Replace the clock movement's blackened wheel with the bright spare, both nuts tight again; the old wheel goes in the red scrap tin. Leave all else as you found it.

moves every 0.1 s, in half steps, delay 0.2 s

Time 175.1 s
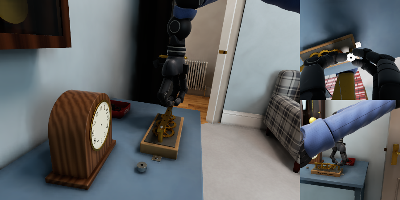C518 R523555407500600500566500575010t500482658i515515659m485515659e596428476

R502498498500596500500
R502498498500592500500e502498500
R502498498500592500500e502494498
R502496498500594500500
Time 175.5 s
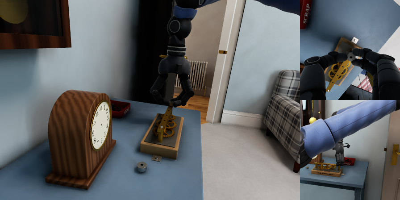C518 R523555407500600500599500512010t500482658i515515660m485515660e596430477

R502496498500596500500e505514511
R504498498500596500500
R504498496500596500500e503514508
R502496496500596502500
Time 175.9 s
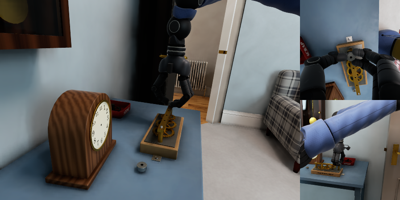C518 R523555408500600500583500444010t500482658i515515660m485515660e596430477

R502496496500596502500e503514508
R504498496500596500500
R502498496500596500500e501514506
R502496496500596500500
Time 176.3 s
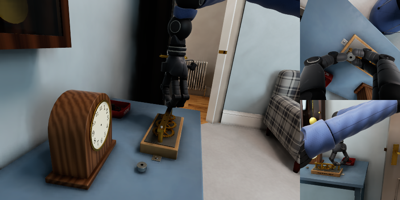C518 R524555408500600500525500403010t500482658i515514660m485515660e597433478

R502496496500596500500e503512506
R501498494500596500500
R501496494500594500500e503512508
R502496496500594502500
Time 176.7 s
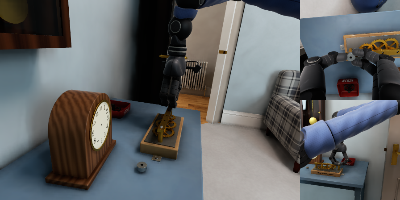C518 R524555408500600500454500411010t500482658i515514660m485515660e597435479

R501496494500596502500e503512506
R499496494500594500500t500507496i500495497m500495497
R500496496500564500500t500503499i500498499m500498499e502502502
R500496496t500499500i500501500m500501500e504484496
